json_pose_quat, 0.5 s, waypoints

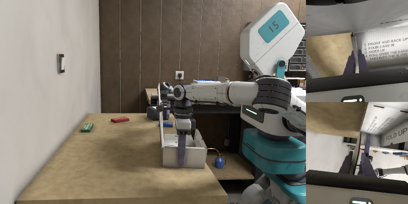R 532 -36 155, 9 94 -33, -100 9 -1, 29. L 481 168 31, 0 0 -100, -10 -100 0, 9. Base. Camera 636 1007 404, -5 -98 -18, -100 5 2
{"right": {"position": [0.532, -0.036, 0.155], "rotation": [0.430, -0.551, 0.602, 0.386], "gripper": 0.029}, "left": {"position": [0.481, 0.168, 0.031], "rotation": [0.001, -0.999, 0.048, 0.002], "gripper": 0.009}, "base": [0.000, 0.000, 0.000]}

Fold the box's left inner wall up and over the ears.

{"right": {"position": [0.525, -0.124, 0.183], "rotation": [0.423, -0.554, 0.603, 0.387]}, "left": {"position": [0.482, 0.167, 0.027], "rotation": [0.000, -0.999, 0.045, 0.002], "gripper": 0.008}}
